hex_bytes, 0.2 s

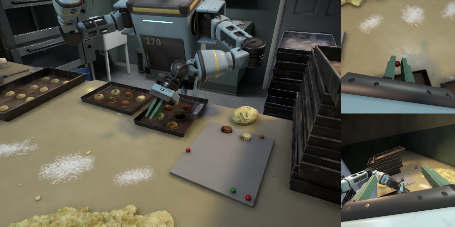R -282 33 1006, 74 7 -67, -67 -6 -74, 110. L -79 464 764, -53 66 -53, -70 2 72, 14. Base. Camera 546, 0 51 86, 100 1 0

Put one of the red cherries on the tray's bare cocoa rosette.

8008008008008008000007B3A4C7A473F7F789BE12800800800
